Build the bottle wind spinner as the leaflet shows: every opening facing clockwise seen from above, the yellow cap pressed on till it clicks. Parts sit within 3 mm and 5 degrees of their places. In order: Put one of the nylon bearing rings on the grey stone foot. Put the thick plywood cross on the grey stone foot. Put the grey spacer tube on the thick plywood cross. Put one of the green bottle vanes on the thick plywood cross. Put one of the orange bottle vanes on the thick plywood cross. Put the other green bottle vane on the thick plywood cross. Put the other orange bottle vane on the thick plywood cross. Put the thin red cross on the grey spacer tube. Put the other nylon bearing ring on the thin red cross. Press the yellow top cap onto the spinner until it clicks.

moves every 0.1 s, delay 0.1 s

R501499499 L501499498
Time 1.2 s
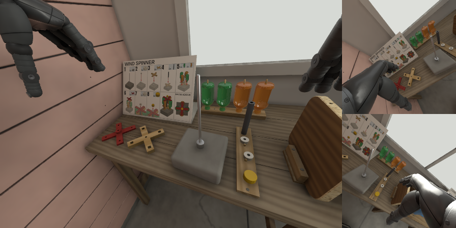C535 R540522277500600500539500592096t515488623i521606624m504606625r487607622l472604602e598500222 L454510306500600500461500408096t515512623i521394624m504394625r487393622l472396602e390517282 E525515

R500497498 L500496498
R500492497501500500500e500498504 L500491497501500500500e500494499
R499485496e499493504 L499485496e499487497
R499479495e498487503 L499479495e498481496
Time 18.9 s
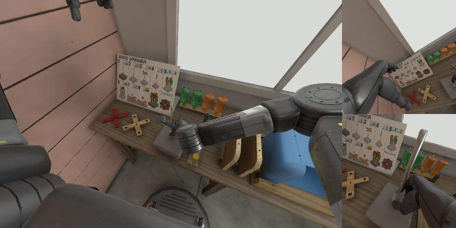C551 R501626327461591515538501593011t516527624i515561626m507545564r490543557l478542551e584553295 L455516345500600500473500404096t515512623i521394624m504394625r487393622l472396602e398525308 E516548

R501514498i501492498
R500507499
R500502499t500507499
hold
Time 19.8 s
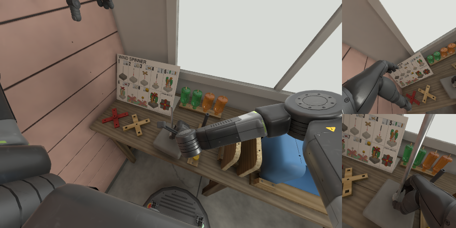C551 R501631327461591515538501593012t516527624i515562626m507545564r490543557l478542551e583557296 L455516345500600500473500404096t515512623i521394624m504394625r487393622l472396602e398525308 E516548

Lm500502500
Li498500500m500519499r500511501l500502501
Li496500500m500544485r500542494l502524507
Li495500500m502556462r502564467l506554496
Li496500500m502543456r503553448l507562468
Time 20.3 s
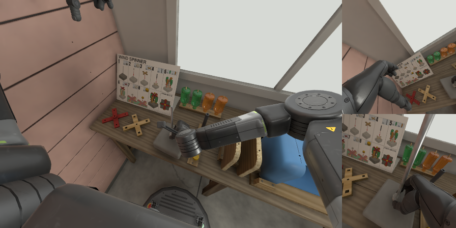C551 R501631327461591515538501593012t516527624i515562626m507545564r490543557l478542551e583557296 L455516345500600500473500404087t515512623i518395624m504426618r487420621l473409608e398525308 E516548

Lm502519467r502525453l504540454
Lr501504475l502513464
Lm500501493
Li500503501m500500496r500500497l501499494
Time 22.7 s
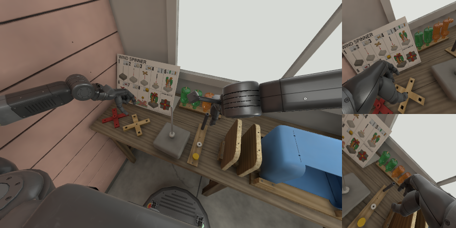C551 R540595324500600500523500597023t515520624i515573625m506543574r490541566l479539560e605517276 L449613352529595489465500406037t515489625i515418625m506456574r490460566l479461560e372554279 E516548

L497555503498501495500e506509513
L497548502499501496500e507509513
R501500499 L498537502e506510510
L500529500500500499500
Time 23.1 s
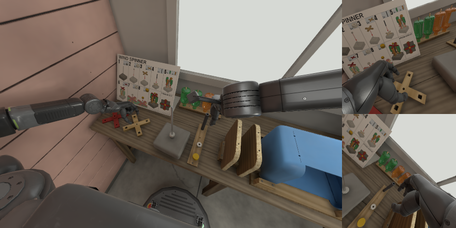C551 R540595324500600500523500597023t515520624i515573625m506543574r490541566l479539560e605517276 L447634353534593486462500407037t515489625i515418625m506456574r490460566l479461560e374558283 E516548

L501517500
L501507499
hold
L500499499
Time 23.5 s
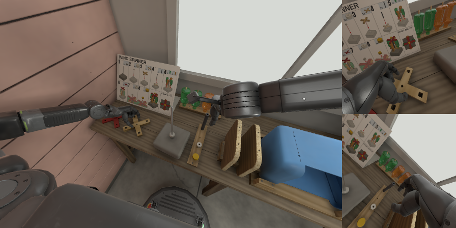C551 R540596324500600500523500597023t515520624i515573625m506543574r490541566l479539560e605518276 L447641353535593486463500407037t515489625i515418625m506456574r490460566l479461560e376561285 E516548

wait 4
L501498499
L502497499
hold
hold
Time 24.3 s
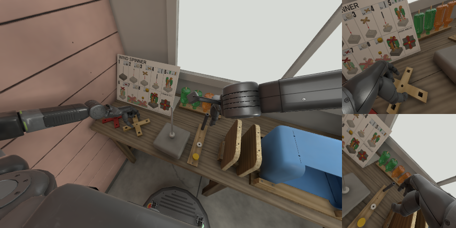C551 R540596324500600500523500597023t515520624i515573625m506543574r490541566l479539560e604518276 L447641353535593486463500407037t515489625i515418625m506456574r490460566l479461560e376561285 E516548

hold
L501506499
L500514500
L500519500
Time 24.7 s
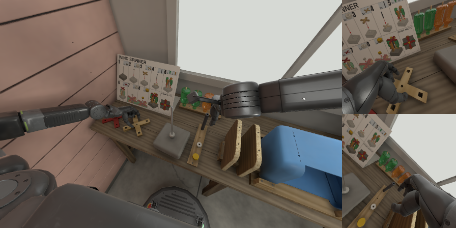C551 R540596324500600500523500597023t515520624i515573625m506543574r490541566l479539560e604518276 L447642353535593486463500407037t515489625i515418625m506456574r490460566l479461560e376561285 E516548

L501518500t500496500i500503500
L501513499t500494500i500505500
L501508499i500505500
Lt500496500i500505500
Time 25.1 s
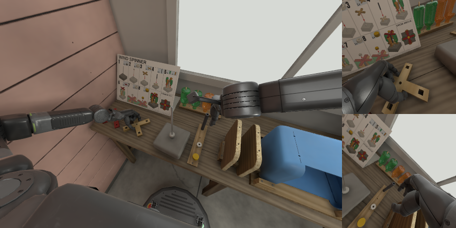C551 R540596324500600499523500597023t515520624i515573625m506543574r490541566l479539560e604518276 L447649353535593486463500407031t515485625i515421625m506456574r490460566l479461560e377564287 E516548

Lt500496500i500505500
Lt500502500
Lt501494499i501506500r500500499l500500499
Lt502485497i502513498m500500497r500500497l500500497
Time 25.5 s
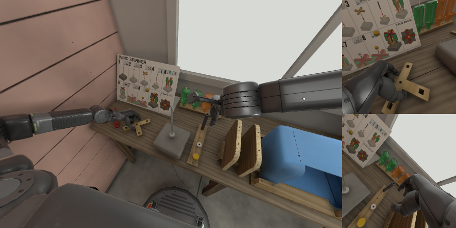C551 R540596324500600500523500597023t515520624i515573625m506543574r490541566l479539560e604518276 L447650353535593486463500407028t515484625i515424625m506456574r490460566l479461560e378565288 E516548

Lt502477495i502519496
Lm500500497r500500497
Lt501478495i502522495m500500497r500500497l501499498
Lm500500497l501499498
L500494499m500500497r500500497l501499498
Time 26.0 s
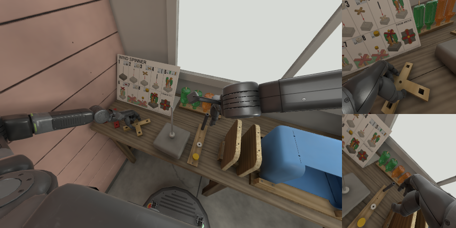C551 R540596324500600500523500597023t515520624i515573625m506543574r490541566l479539560e604518276 L447650353535593486463500407024t515480624i515426625m506456570r490460562l479460557e378565287 E516548

L501485499t502482496i502518496m500500497r500500497l500500498
L504473498t502488498i502512498m500500497l500500498
L509465495t501491499i501509499m500500497r500499497l500500498
L514458493500501501500m500500497l500499498
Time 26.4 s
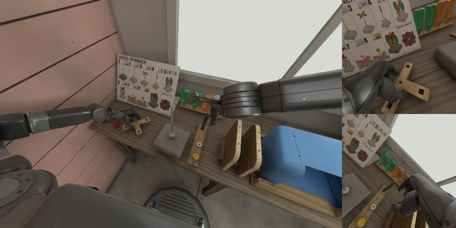C551 R540596324500600499523500597023t515520624i515573625m506543574r490541566l479539560e605518276 L448645353535593486463500407024t515480624i515426625m506456566r490460559l479460554e377563286 E516548

L519452490500502500500t501489498i501511498l500499498
L522448489500502500500t501487498i502514497m500499498r500499499
L522448488t501484497i502516496
L522447489500502500500t501482496i502517496r499499499
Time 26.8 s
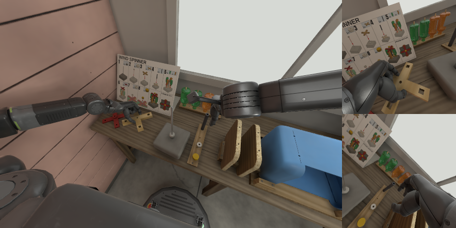C551 R540596324500600500523500597023t515520624i515573625m506543574r490541566l479539560e605518276 L454627350534593486461500408025t515481624i515426625m506456563r490459557l478459552e374558283 E516548

L523447488t502480496i502519496r499499499
L523448488500502500500t502478495i503521495
L523449488500502500500r500499499
L525450487
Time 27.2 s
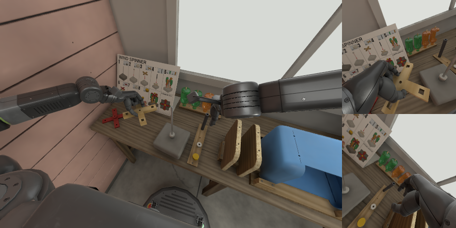C551 R540596324500600499523500597023t515520624i515573625m506543574r490541566l479539560e604518276 L463607346534593485459500409025t515480624i515426625m506455563r490458556l478459551e374555283 E516548

L528450486500502500500e508493517
L531454484500502500500
L535456482
L540463480499502500500
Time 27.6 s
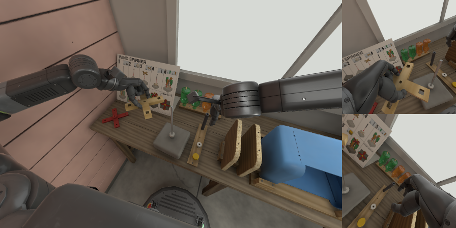C551 R540596324500600499523501597023t515520624i515573625m506543574r490541566l479539560e604517276 L473588341534593485457501410024t515480624i516426625m506455563r490457556l478459551e377553289 E516548

L544471478
L546479476500502500500
L546483476500502500500
L538491480
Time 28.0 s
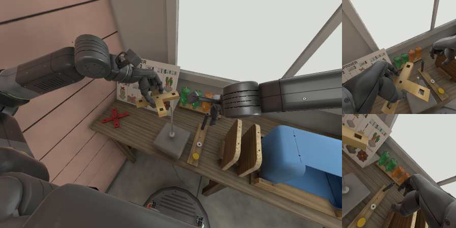C551 R540595324500600500523500597023t515520624i515573625m506543574r490541566l479539560e604517276 L489576332533593483455500410024t515480624i516426625m506455563r490457556l478459551e387551302 E516548

L525502487500501499500
L512507493
L504505496
hold
